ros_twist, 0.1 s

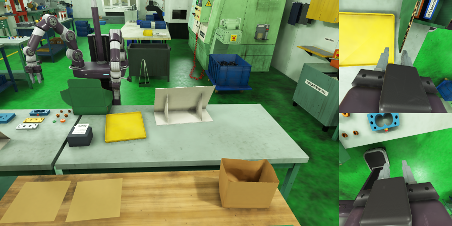R 326 -416 1062, 5 0 -100, 0 -100 0, 36. L 510 207 1015, -10 -6 -99, -100 1 10, 36. Base. Camera 1981 464 1695, -87 7 -49, 7 100 2

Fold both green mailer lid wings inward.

right_twist: {linear: {x: -0.005, y: -0.010, z: -0.002}, angular: {x: 0.00, y: 0.00, z: 0.00}}
right_gripper: {position: 0.036}
left_twist: {linear: {x: -0.005, y: -0.010, z: 0.004}, angular: {x: 0.02, y: -0.01, z: 0.00}}
left_gripper: {position: 0.036}
cmd_vel: {linear: {x: 0.000, y: 0.000}, angular: {z: 0.00}}
